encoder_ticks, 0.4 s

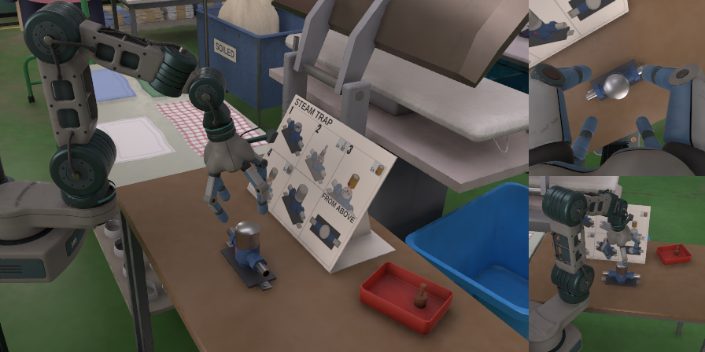R joints 4 -4 -10 129 1 46 135, 551 -10 177, 26 -1 -97, -69 -70 -18, 99, tips 0 -60 157, 59 0 157, 0 59 157, -59 0 158. Torso joints 561. Base. Camera 566 -1011 799, 3 87 -49, 100 -2 2
2088,2003,1936,3514,2055,2573,3588,99,0,-60,157,59,0,157,0,59,157,-59,0,158,561,0,0,2048

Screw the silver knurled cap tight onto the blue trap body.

2092,1970,1667,3686,2079,2477,3604,100,0,-59,157,59,0,157,0,59,157,-59,0,158,560,0,0,2048
